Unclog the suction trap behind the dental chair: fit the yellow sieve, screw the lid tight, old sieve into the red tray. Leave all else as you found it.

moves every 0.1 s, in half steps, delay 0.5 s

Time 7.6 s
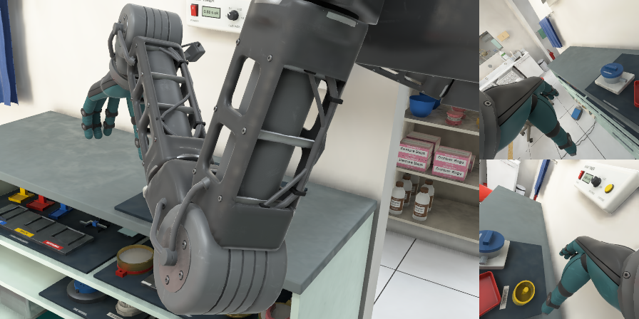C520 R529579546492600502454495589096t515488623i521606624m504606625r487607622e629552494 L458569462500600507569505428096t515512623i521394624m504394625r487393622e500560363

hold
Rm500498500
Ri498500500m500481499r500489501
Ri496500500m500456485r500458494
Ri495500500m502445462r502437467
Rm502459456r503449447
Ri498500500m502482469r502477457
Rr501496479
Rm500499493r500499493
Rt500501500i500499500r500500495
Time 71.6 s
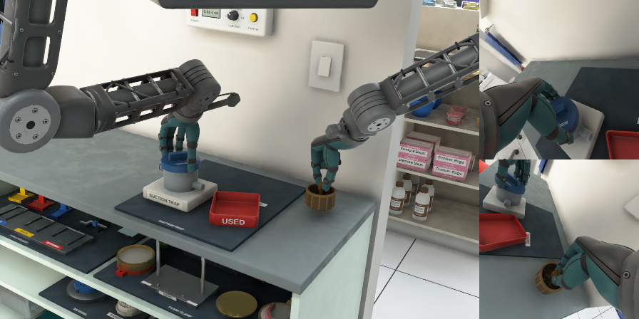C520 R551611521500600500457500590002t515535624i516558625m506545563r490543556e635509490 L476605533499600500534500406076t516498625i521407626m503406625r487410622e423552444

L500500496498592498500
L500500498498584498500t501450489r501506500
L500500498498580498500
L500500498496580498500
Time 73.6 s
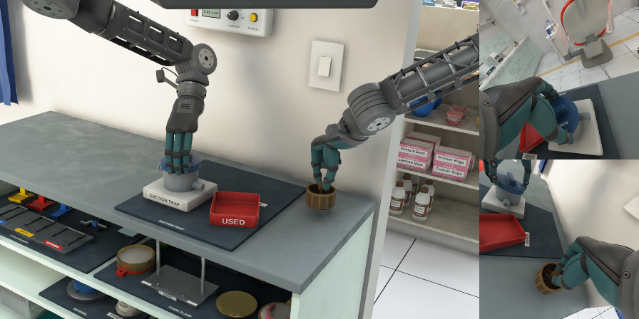C520 R551611522500600501457500590002t515535624i516558625m506545563r490543556e635509490 L474606532501600500523500597076t515498624i521407626m503406625r487410622e420514509

L498498500t499461495i499519500m501512499r500504500
L500498500500496500500t500487500i499506500m500504500r500501500
L500498500500492500500t501501500i500499500m500499500r500499500
L500498500500484500500t501503500i500497500m500497500r500497500
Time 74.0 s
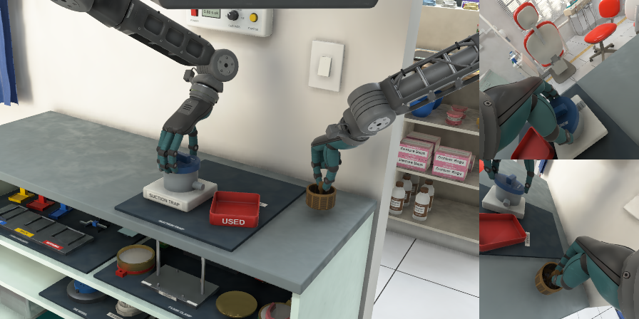C520 R551611521500600501457500590002t515535624i516558625m506545563r490543556e635509490 L474606533500600500561500580077t515498624i522407626m504406625r487410622e427511513

L498498498500448500500t501505500i500498501m500495500r500495500
L496500496500410500500t500514498i499491499m500489500r500487500e458518478
L495500493500390500500t500511499i499490498
L499500494500388500500t500506499i499493498m500497500
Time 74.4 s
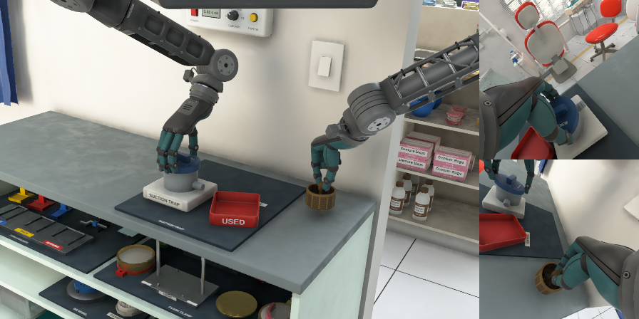C520 R551611521500600501457500590002t515535624i516558625m506545563r490543556e635509490 L474606533500600500559500581078t515499624i522406626m504405625r487409621e427511513

L501502494500388500500t500499501i500499500e424516451
L501502494500388500500
L501500494500386500500
L503500494500386498500e418508429
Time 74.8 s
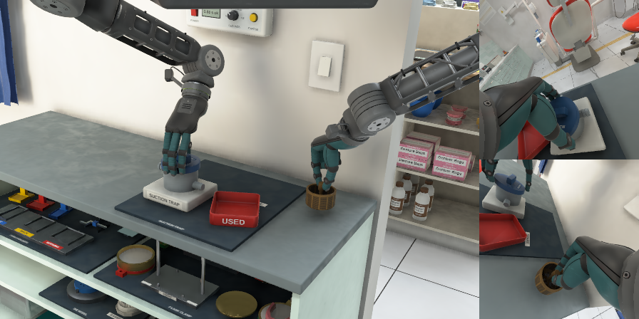C520 R551611521500600501457500590002t515535624i516558625m506545563r490543556e635509490 L473605532500600500518500598096t515509623i521399626m504396625r487399622e423513510

L505502494502386498500
L504500496502390500500
L505500494502400500500e450506429
L506500497502412498500e466522427
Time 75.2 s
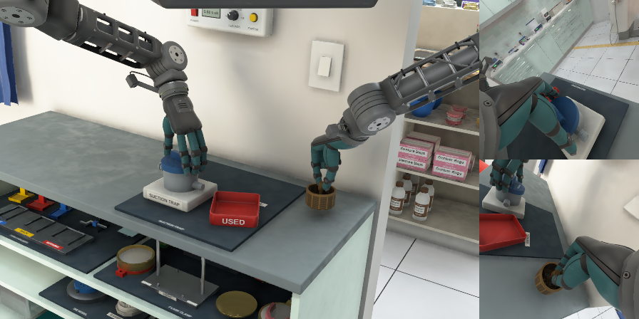C520 R551611521500600501457500590002t515535624i516558625m506545563r490543556e635509490 L474605531499600500440500580096t515511623i521396625m504395625r487395622e407517500

L506500499502420498500
L506500499502422500500e492536431
L508498501502422500500
L508502499502420500500
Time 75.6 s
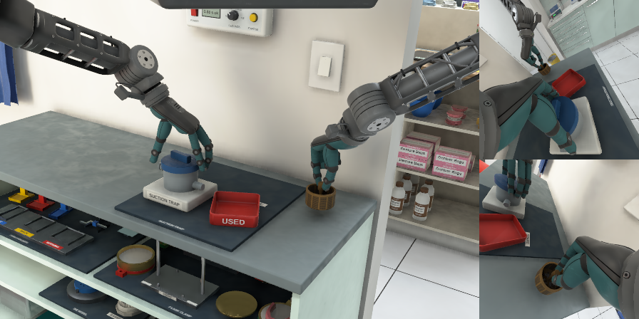C520 R551611521500600500457500590002t515535624i516558625m506545563r490543556e635509491 L474605531499600499402499521096t515511623i521397625m504395625r487395622e392518486

L506502501502412500500
L506500503502404500500
L506500505502396502500
L503500506502390502500
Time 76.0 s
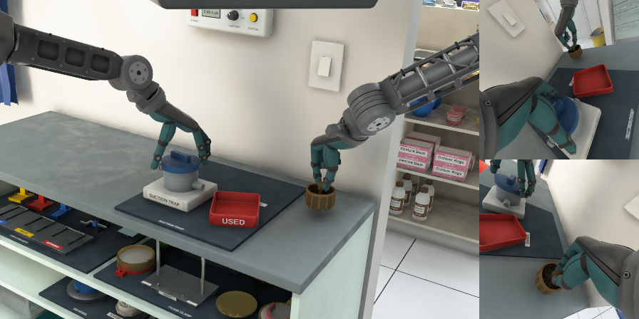C520 R551611521500600501457500590002t515535624i516558625m506545563r490543556e635509490 L475605531499600499411499455096t515511623i521397625m504395625r487395622e387523472

L501498508504386502500e617566452
L501498506502386504500e625556473
L501498506502386504500
L499500506502386504500e638534504
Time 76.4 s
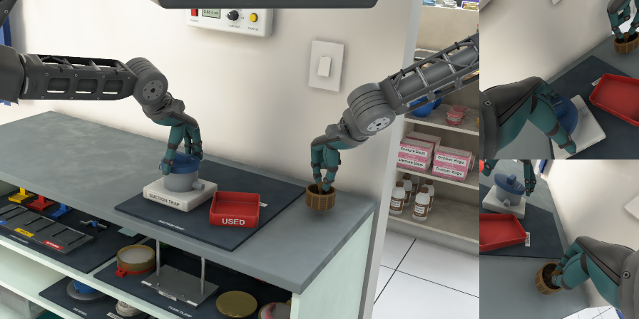C520 R551611521500600500457500590002t515535624i516558625m506545563r490543556e635509490 L476605531501600499457499410096t515511623i521397625m504395625r487395622e395537454

L498498504500386504500
L498498504500394504500
L502498500500432502500
hold
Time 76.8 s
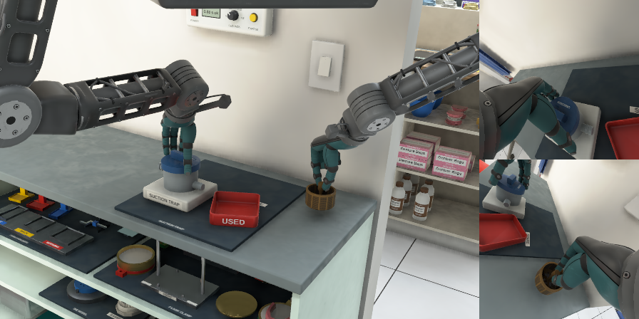C520 R551611521500600501457500590002t515535624i516558625m506545563r490543556e635509490 L475605533501600499537499407096t515511623i521397625m504395625r487395622e417550443

hold
hold
hold
hold
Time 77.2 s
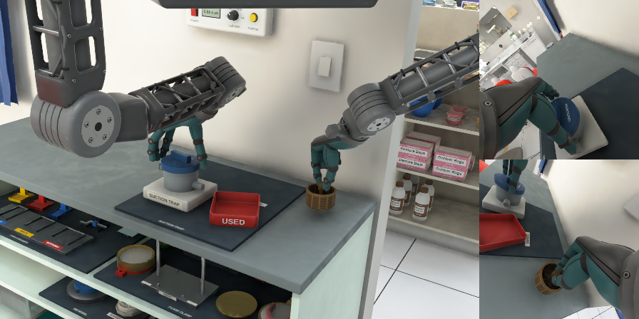C520 R551611521500600501457500590002t515535624i516558625m506545563r490543556e635509490 L474605534501600500591500459096t515511623i521397625m504395625r487395622e445555445

Lt500487501i500511500m500512500r500512500
hold
Rt502511497 Lt500488501i500511500m500511500r500512500
Lt500499501i500498500m500499500r500504500
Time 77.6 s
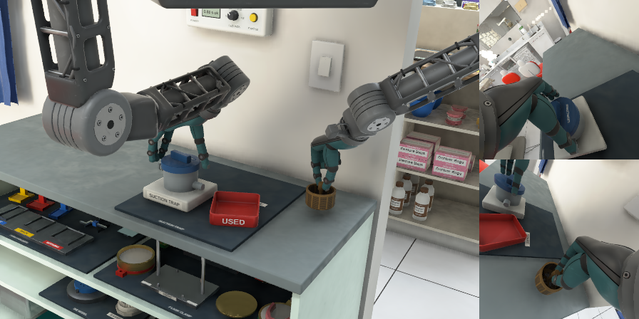C520 R551611521500600501457500590002t515535624i516558625m506545563r490543556e635509490 L475605534500600500593500463096t515511623i521397625m504395625r487395622e449555447

Lt500488503i499508502m500505500
Lt500469501i499519501m500510499
Lt502454497i499528499m500516499
hold
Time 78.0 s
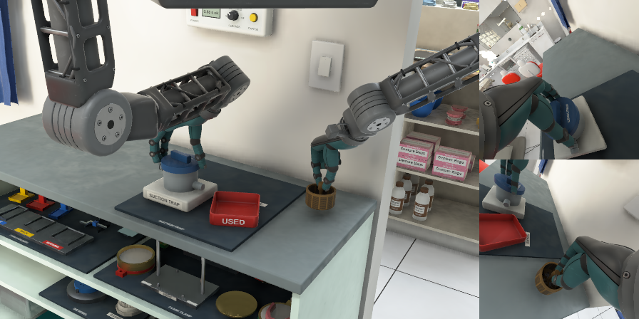C520 R551611521500600501457500590002t515535624i516558625m506545563r490543556e635509490 L475605534500600500593500463082t515502624i521406625m504404625r487406622e449555447

L500500500500522500500t501455496i499527499m501516499r500501500e470502497
L502500498498562500500
L502500498498594500500i499528499r501507500
L502502496500606500500e375482481
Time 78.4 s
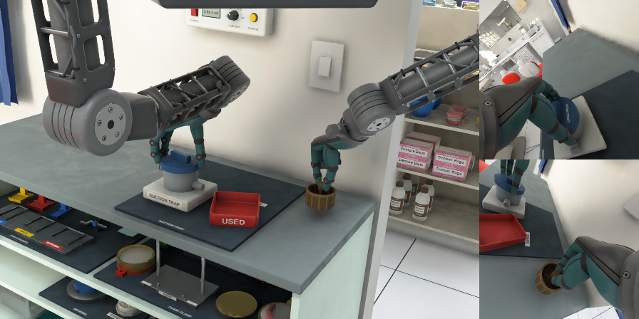C520 R551611521500600501457500590002t515535624i516558625m506545563r490543556e635509490 L475605534500600500593500463079t515500626i521407626m504405625r487408622e449555447

L500502496500608498500
L501502494498608498500
L501502494498606498500e378452519
L499502494498606498500
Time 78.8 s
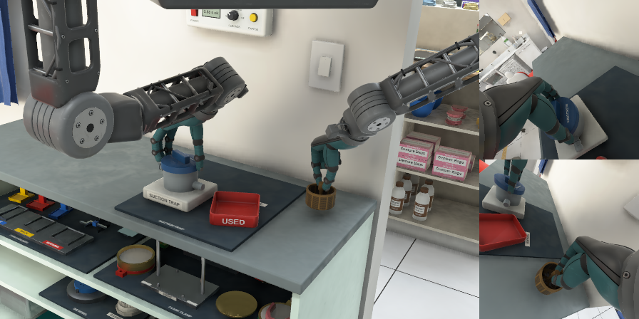C520 R551611521500600501457500590002t515535624i516558625m506545563r490543556e635509490 L475605533500600499579500438078t515499626i521407626m504405625r487408622e442555445

L497502494498606498500
L497504494498606498500
L496504496498598498500t499456495r500505500e424422584
L494502495496582498500
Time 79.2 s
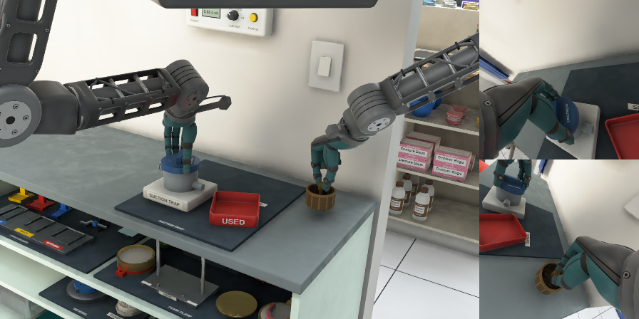C520 R551611521500600500457500590002t515535624i516558625m506545563r490543556e635509490 L476605533499600500513500401078t516499626i521407626m504405625r488410622e417550443

L494502497496562498500
L494502499498544498500
L496502500498532500500
L496502500498528502500
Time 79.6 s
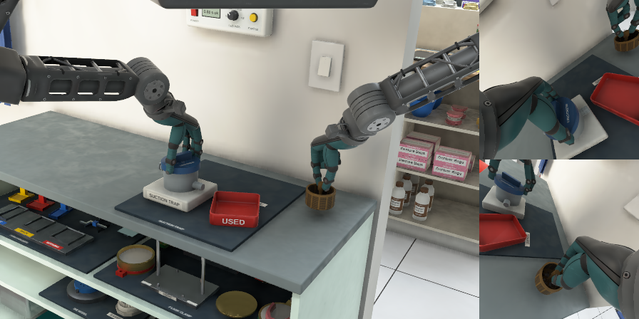C520 R551611521500600501457499590002t515535624i516558625m506545563r490543556e635509490 L476605531499600501441500419078t516499626i521407626m504405625r487410622e395538453

L496502500498528502500
L496502500498528500500
L496502500498528500500
L496502500500528502500
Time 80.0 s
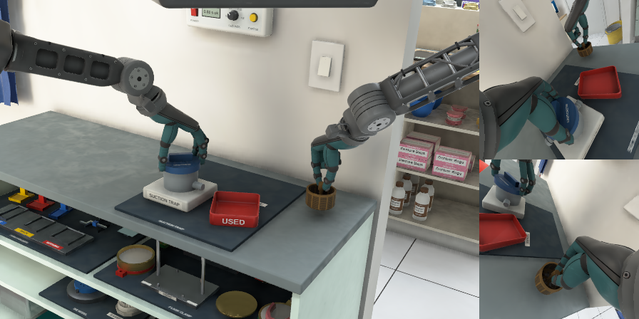C520 R551611521500600501457500590002t515535624i516558625m506545563r490543556e635509490 L475605531501600501413501450078t515499626i521407626m504405625r487410622e387526467

L496502500500528502500
L496502500498530502500t497456495r501503500
L496502500498530502500
L496502500500530500500
